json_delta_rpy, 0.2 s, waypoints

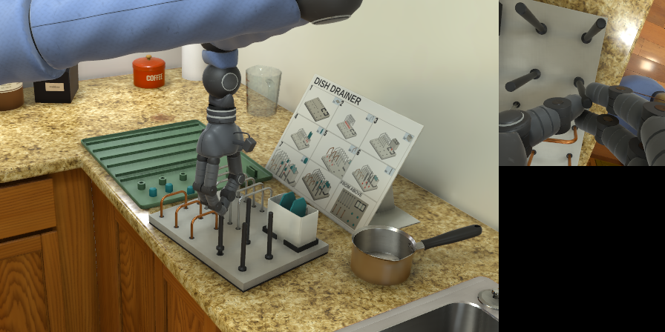R 529 -407 144, -10 -10 -99, -99 11 9, 0, tips 0 -9 176, 15 13 178, -15 3 175. Base. Camera -488 -1189 839, 74 52 -43, 59 -81 4

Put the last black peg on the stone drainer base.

{"arm": {"position": {"x": -0.2, "y": -0.3, "z": -10.4}, "rotation": {"roll": 0.1, "pitch": 0.0, "yaw": 0.0}, "thumb": {"thumb_x": 0.0, "thumb_y": 13.0, "thumb_z": -6.0}, "index": {"index_x": 0.0, "index_y": -17.3, "index_z": -7.5}, "middle": {"middle_x": 0.0, "middle_y": -4.7, "middle_z": -2.2}}}
